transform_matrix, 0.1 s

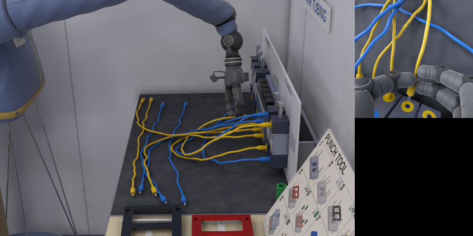R 888 -59 63, 6 -36 -93, -12 93 -36, 0, tips 0 -9 158, 15 15 159, -15 14 160. Base. Camera 774 -1791 821, -5 91 -40, 100 4 -3
matrix: -0.991 -0.118 0.059 0.888 -0.132 0.925 -0.356 -0.059 -0.012 -0.361 -0.933 0.063; gripper: 0.000; thumb: 0.000 -0.009 0.158; index: 0.015 0.015 0.159; middle: -0.015 0.014 0.160
base: 0.000 0.000 0.000

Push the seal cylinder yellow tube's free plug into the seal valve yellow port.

matrix: -0.991 -0.119 0.065 0.897 -0.135 0.924 -0.357 -0.061 -0.017 -0.362 -0.932 0.054; thumb: 0.000 -0.005 0.156; index: 0.015 0.013 0.158; middle: -0.015 0.010 0.158
base: 0.000 0.000 0.001
